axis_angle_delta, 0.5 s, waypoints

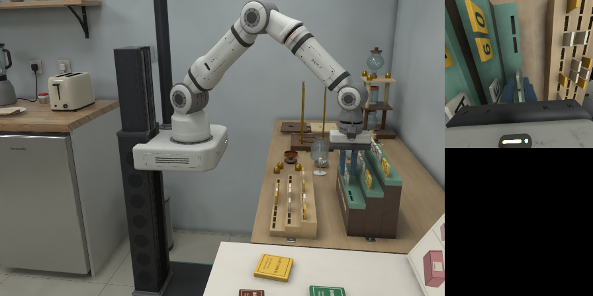R 604 -252 138, 0 0 -100, -100 0 0, 18. Base. Camera 445 -1396 577, -18 93 -31, 98 18 -3

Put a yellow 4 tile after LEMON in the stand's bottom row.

position: -7.9 2.6 3.3
base: 0.0 0.0 0.0
